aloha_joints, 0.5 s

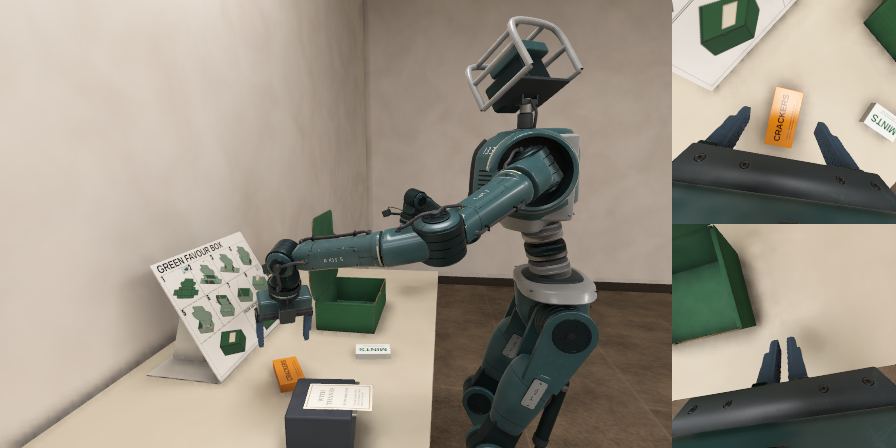R joints 18 35 -29 130 33 -110 45, 381 -199 920, 28 0 -96, 1 -100 0, 10. L joints 59 49 -62 57 89 -71 -58, 575 387 877, 18 -29 -94, -86 -52 0, 90. Torso joints 445. Base. Camera 236 1190 1266, 25 -95 -16, -97 -25 -4
[1.037, 0.858, -1.090, 0.998, 1.551, -1.241, -1.019, 0.81, 0.314, 0.606, -0.503, 2.274, 0.581, -1.920, 0.791, 0.09, 0.445, 0.000, 0.000, 0.000]

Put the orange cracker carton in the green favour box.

[0.957, 0.798, -1.123, 0.885, 1.577, -1.125, -1.109, 0.74, 0.314, 0.606, -0.503, 2.274, 0.582, -1.920, 0.790, 0.09, 0.445, 0.000, 0.000, 0.000]
